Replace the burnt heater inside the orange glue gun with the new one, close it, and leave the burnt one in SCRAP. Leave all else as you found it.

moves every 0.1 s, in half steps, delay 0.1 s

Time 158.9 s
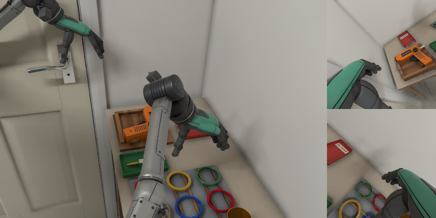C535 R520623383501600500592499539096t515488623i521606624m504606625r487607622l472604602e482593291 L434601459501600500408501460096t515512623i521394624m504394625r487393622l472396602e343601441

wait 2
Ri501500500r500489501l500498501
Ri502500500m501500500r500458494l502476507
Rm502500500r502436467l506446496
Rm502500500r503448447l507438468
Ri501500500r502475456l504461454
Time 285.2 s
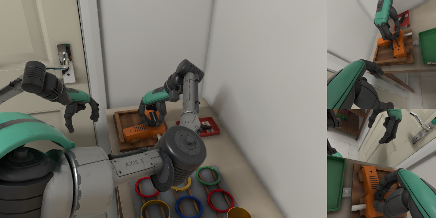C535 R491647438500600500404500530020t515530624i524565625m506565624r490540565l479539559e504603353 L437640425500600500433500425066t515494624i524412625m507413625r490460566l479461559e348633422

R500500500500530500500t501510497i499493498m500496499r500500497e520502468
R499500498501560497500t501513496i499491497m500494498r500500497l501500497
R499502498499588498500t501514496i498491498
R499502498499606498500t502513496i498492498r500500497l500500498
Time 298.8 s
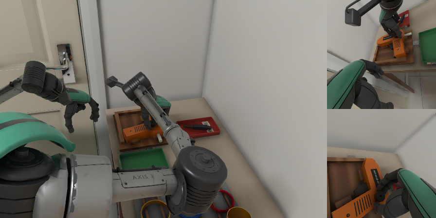C535 R490647438500600500542500591027t514526624i523568625m505567625r490543556l478542551e513602336 L437640425500600500433500425066t515494624i524412625m507413625r490460566l479461559e348633422

R503500501500396504500
R503500501502400504500
R501500502502400504500t500499500m500501500r500499502l500499501
R501498502501400502500t501504500i500497501m501497501r500497510l501497508
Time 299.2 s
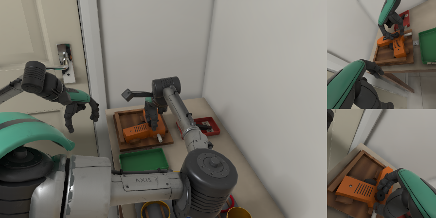C535 R491647438501600500470500595027t514525624i523568625m505567625r490543556l478542551e515599333 L437640425500600500433500425066t515494624i524412625m507413625r490460566l479461559e348633422

R501498502501392502500
R501496502502394504500i500496500
R498498501502410504500t501507499i500496499m500497499r500500502e460488579
R500496500501446502500t502516495i499492497m500494497r500501498l500501498
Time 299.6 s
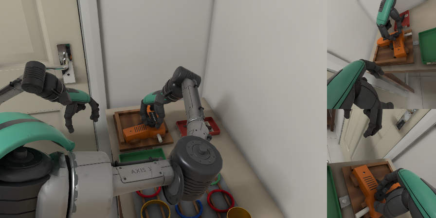C535 R491648438500600500415500552022t514529624i524566626m506565626r490540565l479539559e510601345 L437640425500600500433500425066t515494624i524412625m507413625r490460566l479461559e348633422

R500498500499498498500t502517495m499493497r500500497l501500497
R501500497499548498500t501516495i499492498m500492497l501501497
R501502497500586496500t501516495i499491498r500500497l501501497
R501500497499604498500r500500497
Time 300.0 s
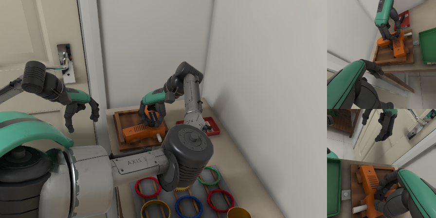C535 R491647438500600500414500551018t515531624i524565625m506563625r490540563l479539556e511600343 L437640425500600500433500425066t515494624i524412625m507413625r490460566l479461559e348633422

R499502498499606498500t501514496i499493498m499494498l500500498
R497502499499602498500t502512496i499494498m499495498r500501497l500500498
R497502499501600497500t502510498i499496499m500496499l500500498
R500502500501600497500t502508498i499497499m500497499r500501497l500501498
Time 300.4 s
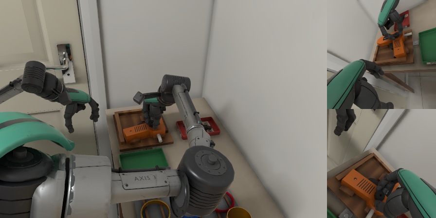C535 R491647438501600499461501592017t514531624i524564625m506563625r490540560l479540554e515599334 L437640424500600500433500425066t515494624i524412625m507413625r490460566l479461559e348633422

R500502500499604498500
R498502501499610498500t502507498m500498499r500501498l500501499
R499502503499616498500t502506498i499497499l500501499
R501502502498618496500r500501499
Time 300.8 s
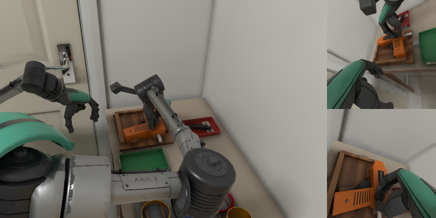C535 R491647438500600500531500595018t514531624i524564625m506564625r490541557l478541552e515600334 L437640424500600500433500425066t515494624i524412625m507413625r490460566l479461559e348633422

R501500502498620496500t503510498i499496500m500496499e453516587
R499500503498620496500t503516496i499494499m500494498r500501500
R499498503498608496500t503518495i499493499m500493498
R500500500496586497500t503516495i499495498m500495498
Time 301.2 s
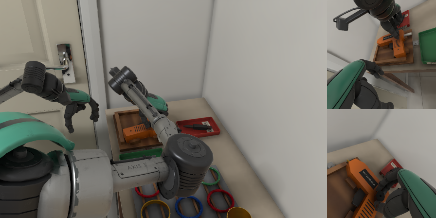C535 R490647438499600501590500543018t514530624i524563625m506563625r490542556l478542551e506603349 L437640424500600500433500425066t515494624i524412625m507413625r490460566l479461559e348633422

R500500500t502508498i499498499m500497499
R500500500497492499500t501499500i500501500m500499500
R502500499498444501500t501498500m500501500e537486462
R501502497499408503500t501498500i500502500
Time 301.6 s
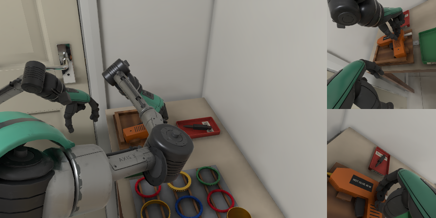C535 R490647438500600501599500511019t513530624i524564625m506564625r490543557l478542551e500605357 L437640425500600500433500425066t515494624i524412625m507413625r490460566l479461559e348633422

R501502497497390504500t500498500i500502500m500502500
R501502497499384503500t500498500i500503500m500503500e554482412
R501502497499382503500t499496500i500504500m500504500
R500502496500380504500t500497500i500504500
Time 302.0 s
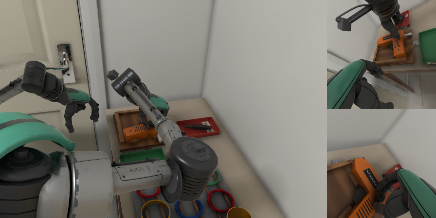C535 R491647438500600500569500572024t514526624i524566625m506566625r490543557l478542551e511602342 L437640425500600500433500425066t515494624i524412625m507413625r490460566l479461559e348633422

R501502497500384504500i500504500e523478451
R502502499500394504500
R503500501502400504500
R501500502502400504500e496498515
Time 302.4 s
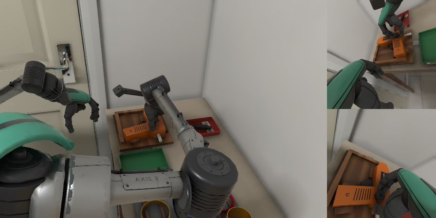C535 R491647438501600500489501599030t514524624i523570625m506568625r490543557l478542551e516598332 L437640424500600500433500425066t515494624i524412625m507413625r490460566l479461559e348633422

R501500502502400504500t501502500i500502501r500498505l500498504
R501498502499396503500t501506500i500497500m500496500r500497510l501497509
R501498502501390502500i500496500l501498508
R498498501502400504500i500495500m500496500
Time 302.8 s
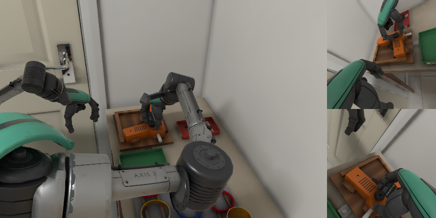C535 R491647438501600500434501575029t514526624i523571625m506568625r490541561l478539555e513598338 L437640424500600500433500425066t515494624i524412625m507413625r490460566l479461559e348633422

R498496501502420504500i500496500m500501500
R500498500500468500500t500501500i500499500m500499500
R500500500499518498500t502515495i499494498m500493497r500501498l500500498e510496484
R501502497499566498500t503524492i499490497m499488496r500500497
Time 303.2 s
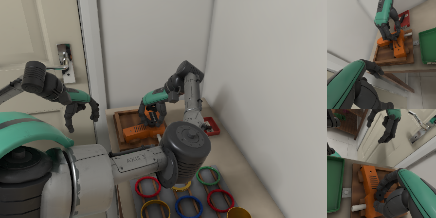C535 R491647438500600500405500532022t515529624i524566625m506566625r490540566l479539560e507599351 L437640425500600500433500425066t515494624i524412625m507413625r490460566l479461559e348633422

R501500497499596498500t502516495i499493498m500493497l501500497
R498500496501606497500t502516495i499493498m500493497r500500497l501501497
R499502498501602497500i499492498r500500497
R497502499499598498500t502517494m500492497r500500497l500500498
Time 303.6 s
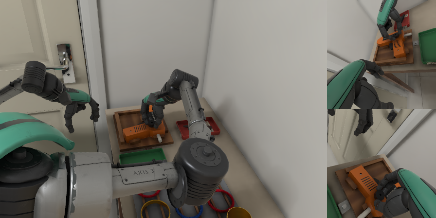C535 R491647438500600499437501578017t515532624i524565625m506563624r490540563l479539557e514599338 L438640424500600500433500425066t515494624i524412625m507413625r490460566l479461559e348633422

R498502501499596498500t502518494r500500497l500500498
R498502501499598498500t502517494l500500498
R498502501499606498500t503516495i498494498m499493498r500501497l500501498
R498502501499614498500t503514495m499494498l500501498
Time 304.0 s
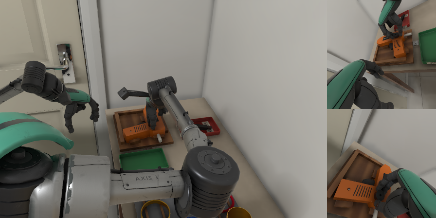C535 R491647438500600500499500600017t514532624i524565625m507563624r490540560l479540554e516597332 L437640424500600500433500425066t515494624i524412625m507413625r490460566l479461559e348633422

R499502503500618496500t503513496i499495499r500501498
R501502502498618496500l500501498
R501500502498618496500t503516495i499494498r499501499e450516590
R499500503498618496500t503515495r499501499l500501499
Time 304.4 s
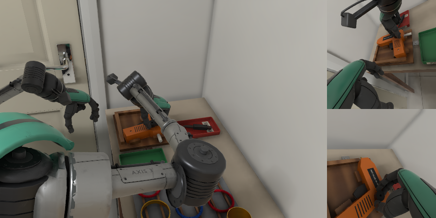C535 R490647438499600501570500571018t514531624i524564625m506563624r490541557l479541552e511601342 L437640424500600500433500425066t515494624i524412625m507413625r490460566l479461559e348633422

R499500503498602496500i499495498m500495498
R501498502496578497500r500501499
R501498502497546499500t505517495i499495499m500494498
Rt505518494m500493497r500501499
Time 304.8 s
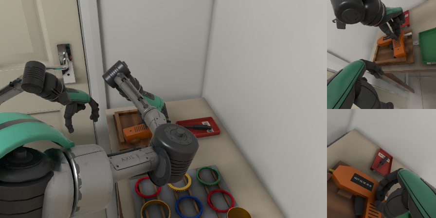C535 R490648438500600501599500510018t513531624i523564624m506563624r490542556l478542551e501604357 L437640425500600500433500425066t515494624i524412625m507413625r490460566l479461559e348633422

Rt505519494i499493498m500492497
Ri499492498
Rt505518495
R503500501498492501500t503511497i499496499m500495498e505490497
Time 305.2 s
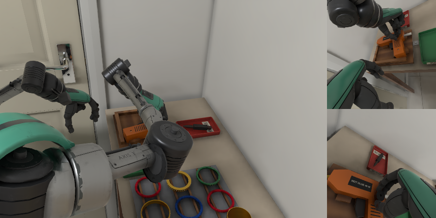C535 R490647438500600501600500502017t514531624i523564625m506563624r490543556l478542551e499604359 L437639424500600500433500425066t515494624i524412625m507413625r490460566l479461559e348633422

R502500499498472501500t500502500i500499500m500499500
R502500499498444501500t500499500i500501500m500501500
R502502499499414503500t500499500i500502500m500502500
R502502499499392503500t500499499i500503500m500503500e560482421
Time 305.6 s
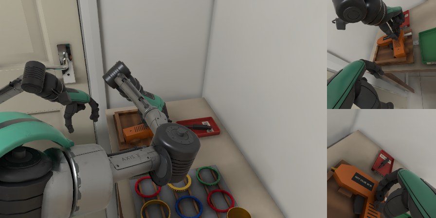C535 R490647438500600501593500536022t514528624i523565625m506564625r490543556l478542551e505602352 L437640425500600500433500425066t515494624i524412625m507413625r490460566l479461559e348633422

R501502497499384503500t500499499i500504500m500503500
R503502496499382503500t499499499i500502500
R501502497499382503500t499499500
R501502497500384504500e523478447
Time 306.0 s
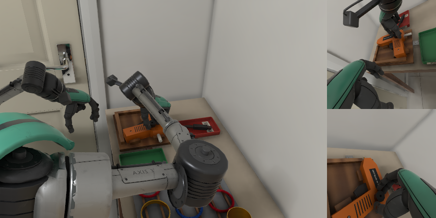C535 R491647438501600500547500588026t514527623i523568625m506567625r490543556l478542551e513599339 L437640425500600500433500425066t515494624i524412625m507413625r490460566l479461559e348633422

R502502499500394504500e517472470
R503502501500402504500
R503500501502404504500
R500500500502404504500
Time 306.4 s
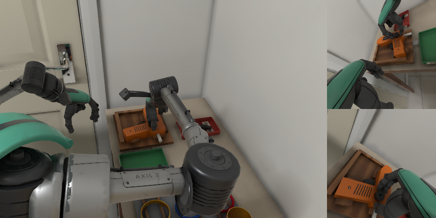C535 R491647438501600500477501597026t513526624i523568625m506567625r490543556l478542551e516595332 L437640424500600500433500425066t515494624i524412625m507413625r490460566l479461559e348633422

R500500500502402504500t502503501i501498501m501497501r500497510l501497509
R499498503499394503500
R499498503501394502500i500497500
R498498501501410502500t501505498m500498499l500500502e458494580
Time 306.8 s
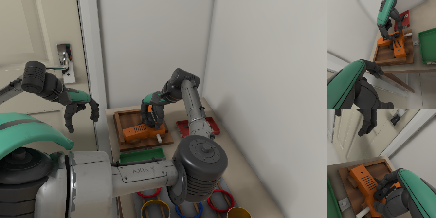C535 R491648438500600500415500552022t515529625i524567626m507564626r490540565l479539559e510599345 L437640425500600500433500425066t515494624i524412625m507413625r490460566l479461559e348633422

R500498500501446502500t500501500i500497500m500499500
R500498500500498500500i500499500
R501500497499548498500t500507499i499496499m500496499
R503502496498586496500t501516495i499494498m499493497r500500497l500500498
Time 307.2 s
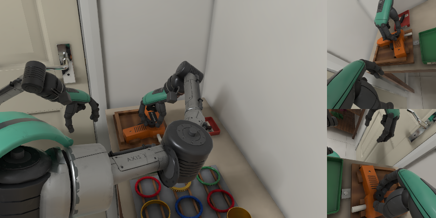C535 R491648438500600500408500539021t515529625i524566626m507564626r490540566l479539559e507598351 L437640425500600500433500425066t515494624i524412625m507413625r490460566l479461559e348633422

R501502497499604498500l501500497e542490416
R499502498501606497500t502509497i499496499m500496498r500500497
R497502499501600497500t502507498i499497499r500500497l501501497
R497502499501596497500m500496499r500500497
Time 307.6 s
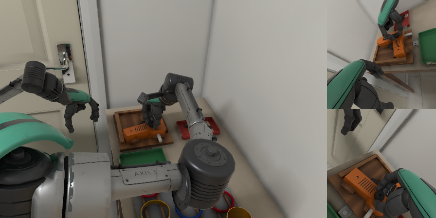C535 R491647438501600500453501588018t515531624i524565625m506563625r490540563l479539557e515596336 L437639424500600500433500425066t515494624i524412625m507413625r490460566l479461559e348633422

R500502500500594500500t502509498i499496499l500500498e505502487
R500502500499598498500t502512497m500495498r500501497l500500498
R498502501499608498500i499495499l500500498
R498502501498616496500r500501497l500501498
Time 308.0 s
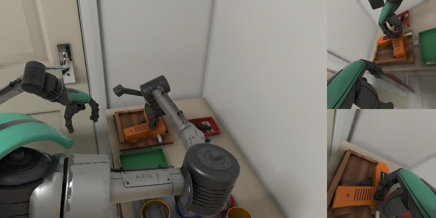C535 R491647438500600500527500596018t515530624i523565625m506563625r490540559l479540553e516596334 L437640424500600500433500425066t515494624i524412625m507413625r490460566l479461559e348633422

R499502503498618496500t503511497r500501498l500501498
R499502503498618496500t503509498i500497500m500496499e454514586
R499500503498620496500t503508498r500501499l500501499
R499500503498612496500m500497499r500501499l500501499
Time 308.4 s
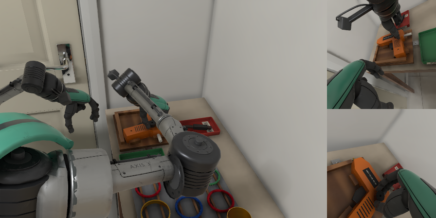C535 R490647438499600501583500556018t514530624i524564625m507563625r490541557l478541552e511599345 L437639424500600500433500425066t515494624i524412625m507413625r490460566l479461559e348633422

R499500503496590497500t503506499i499499500m500498500
R498500501497552499500t502503500i500501500m500499500
R500500500497502499500t501501500m500499500e498494505
R502502499498456501500t501499500m500500499r500499501l500499501e528486471
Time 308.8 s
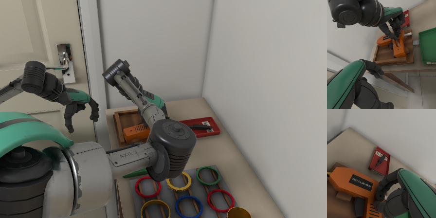C535 R490647438500600501599500510020t514529625i524565625m506563626r490542556l478542551e501601357 L437640425500600500433500425066t515494624i524412625m507413625r490460566l479461559e348633422

R502502499498416501500t500499500i500501500m500501500
R501502497499392503500t500498500i500502500m500502500
R501504497499384503500t499498500i500503500m500503500e555482412
R502504495497382504500t499496500i500504500m500505500r500500502l501500502
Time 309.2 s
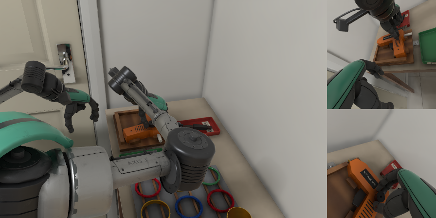C535 R490647438500600501578499562023t515527625i524566625m506565626r490541557l478541552e509599348 L437640425500600500433500425066t515494624i524412625m507413625r490460566l479461559e348633422

R501504497499382503500t499496500i500504500m500505500r500499504l501499504
R501504497500384504500i500503500l500499503e523482447
R502504499500392504500t500499500i500503500r500500506l500499505
R502502499500400504500e506486490
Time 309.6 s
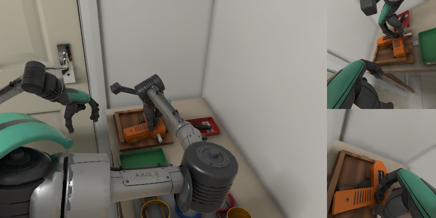C535 R491647438500600500510500599031t515523625i524570625m506569625r491540561l478540555e516596334 L437640424500600500433500425066t515494624i524412625m507413625r490460566l479461559e348633422

R500502500502404504500t500501500l501500504
R498502501502404504500r500500502
R498500501499402503500t500506500i500497501m500496501
R499500503499392503500m500496500
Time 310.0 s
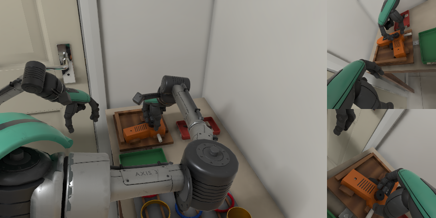C535 R491647438501600500447500585031t515524625i523571625m506569625r491540565l479539559e516595334 L437640424500600500433500425066t515494624i524412625m507413625r490460566l479461559e348633422

R499500503500394504500t500505500i500496500m500496500
R498500501500412504500t500502499m500499499
R497498499501446502500t501511497i500494498m500494498r500500499l500500499
R497498499500498500500t502519493i499490497m499490496r500500497l500500497e499492503
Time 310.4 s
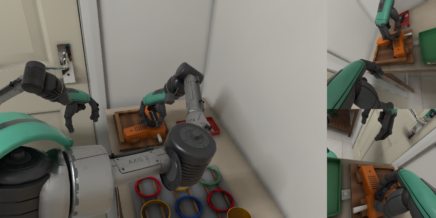C535 R491648438500600500405500533021t515530624i523567625m506565625r491540566l479539559e507598351 L437640425500600500433500425066t515494624i524412625m507413625r490460566l479461559e348633422

R499500498499546498500t502522493i499489497m499489496e525494459
R501500497499586498500t501520494i499491498m500491497r500500497
R499502498499604498500t502518494r499500497l501501498
R499500498500606500500l501501498
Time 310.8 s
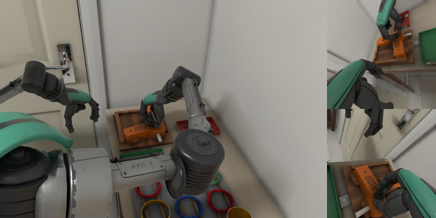C535 R491648438501600500432501573017t515532624i524565625m506563625r490540562l479540556e514596339 L437640424500600500433500425066t515494624i524412625m507413625r490460566l479461559e348633422

R499502498500600500500t502516494i498492498m500492497r500500497l501501498
R500502500499596498500t502514495i498494498m499493497r500501497l500500498
R498502501499594498500t502511497i498495499m499495498l500500498
R500504500499598498500t502510497i499496499r500501497l500500498
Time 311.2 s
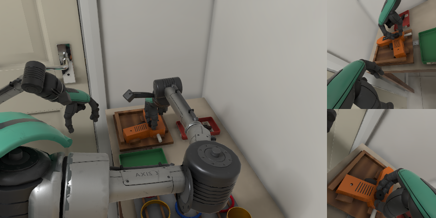C535 R491647438500600500484500599017t515531624i524565625m506563625r490541559l479540554e516594333 L437640424500600500433500425066t515494624i524412625m507413625r490460566l479461559e348633422

R500502500499608498500t502511497l500501498
R501502502498616496500r500501498
R501502502498618496500l500501499
R501502502498620496500e457514587
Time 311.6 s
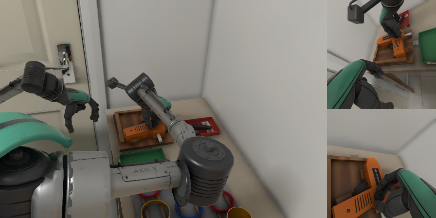C535 R490647438500600500554500584018t514531624i524565625m506563625r490542556l478541552e515595337 L437640424500600500433500425066t515494624i524412625m507413625r490460566l479461559e348633422

R501500502498620496500r499502499
R502500504498610496500
R501500502496590497500
R501500502496562497500t504511497i499497499m500496499
